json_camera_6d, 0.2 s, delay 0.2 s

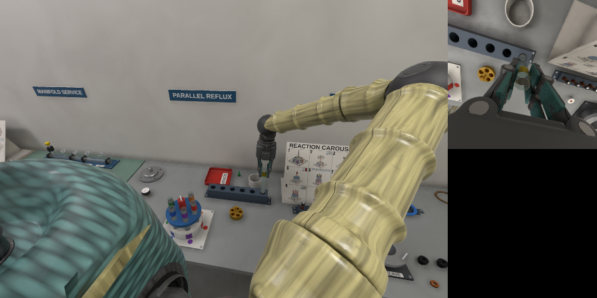R 185 101 949, 4 85 53, 98 7 -19, 20. Base. Camera 789, -4 -84 -54
{"arm": {"position": [0.185, 0.101, 0.949], "rotation": [0.198, -0.529, 0.825, 0.980, 0.075, -0.187], "gripper": 0.020}, "base": [0.000, 0.000, 0.000]}

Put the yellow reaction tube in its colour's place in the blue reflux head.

{"arm": {"position": [0.121, 0.046, 0.920], "rotation": [0.197, -0.529, 0.825, 0.980, 0.074, -0.186], "gripper": 0.009}, "base": [0.000, 0.000, 0.000]}
